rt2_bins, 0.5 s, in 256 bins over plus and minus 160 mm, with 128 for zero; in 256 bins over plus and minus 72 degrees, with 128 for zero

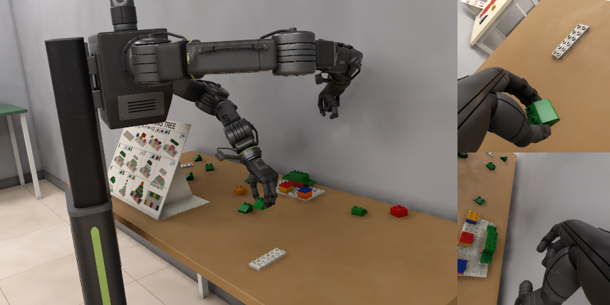R 595 -114 251, 1 0 -100, 17 99 0, 28, tips 13 11 90, 13 67 91, 5 37 62, -8 34 55, -18 33 50. L 324 -199 72, 0 -1 -100, -26 97 -1, 26, tips 13 -19 104, 20 -58 105, 6 -58 105, -8 -33 49, -18 -34 44. Base. Camera -146 -1202 506, 35 90 -25, 92 -38 -8

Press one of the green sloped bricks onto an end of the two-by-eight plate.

0 128 128 128 128 128 128 166 128 128 128 128 128 128 128 128 128 128 128 128 128 128 128 170 155 193 128 128 181 220 128 128 128 128 128 128 128 128 128 128 127 127 128 127 127 128 128 128
